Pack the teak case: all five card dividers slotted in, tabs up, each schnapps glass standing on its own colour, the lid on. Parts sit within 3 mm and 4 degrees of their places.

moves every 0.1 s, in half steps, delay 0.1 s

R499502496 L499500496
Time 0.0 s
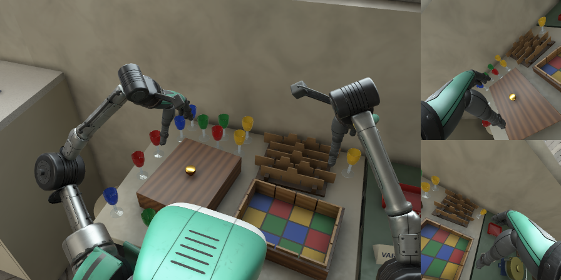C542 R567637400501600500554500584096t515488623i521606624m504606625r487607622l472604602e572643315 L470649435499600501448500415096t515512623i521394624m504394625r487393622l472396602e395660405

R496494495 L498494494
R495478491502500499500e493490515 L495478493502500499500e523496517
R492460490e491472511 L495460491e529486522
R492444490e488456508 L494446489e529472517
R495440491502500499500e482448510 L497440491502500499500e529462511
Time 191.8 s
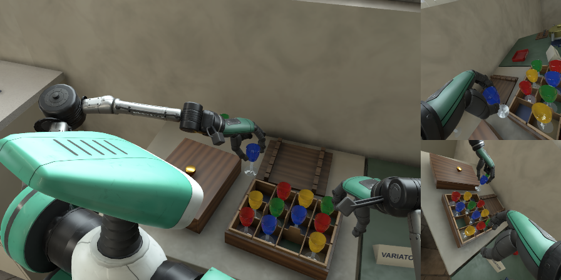C542 R566658366501600499481501598053t515513624i524580625m507581625r490541566l479539559e561652268 L523673434535594497415531458032t515478624i523431626m506431625r490457556l478458551e399631433

L518520462499514496500
L504520483499508498500t500488497i499507498
L499512493
L499504496
hold
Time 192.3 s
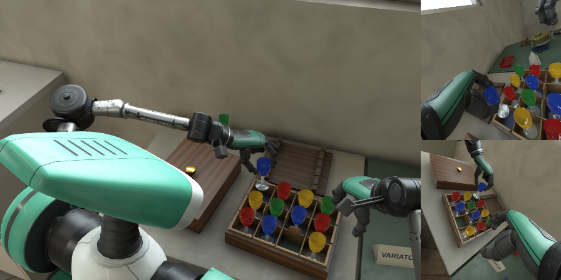C542 R566658366501600499481501598053t515513624i524580625m507581625r490541566l479539559e561652268 L529676425536593493411533469032t514478624i523431625m506431625r490457556l478458551e403632433

hold
hold
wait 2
L500524497498500501500
L500550497497500503500
L500574497
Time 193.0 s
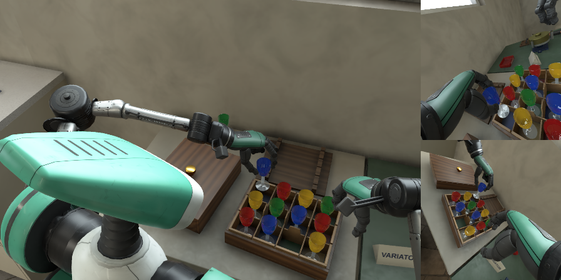C542 R566658366501600499481501598053t515513624i524580625m507581625r490541566l479539559e561652268 L529679425536593492411532469032t514478624i523432625m506431625r490457556l478458551e404635434

L499580498e523542509
L497566497
L496542495
L498522494t502487498
L498514494
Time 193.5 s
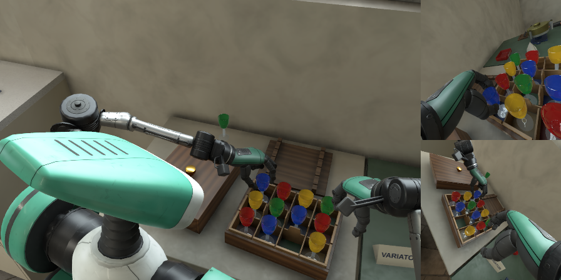C542 R566658366501600499481501598053t515513624i524580625m507581625r490541566l479539559e561652268 L529693425535593491410531468032t514478624i523432625m506431625r490457556l478458551e406641436

L497508497
hold
hold
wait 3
L498504494
hold
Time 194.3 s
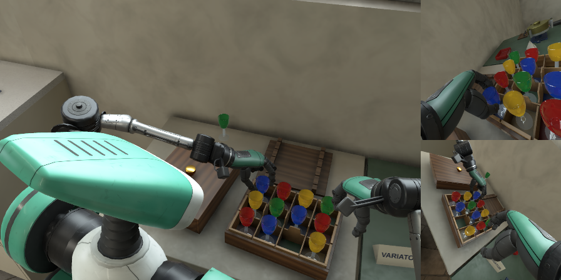C542 R566658366501600499481501598053t515513624i524580625m507581625r490541566l479539559e561652268 L529695425536593491410531468032t514478624i523431625m506431625r490457556l478458551e406642436

hold
L497504497
hold
Lt502491498i500505499m500504499
L496504495501502502500t500497500i500502500m500501500
Lt500501500i500499500m500499500
Lt499501500m500499500
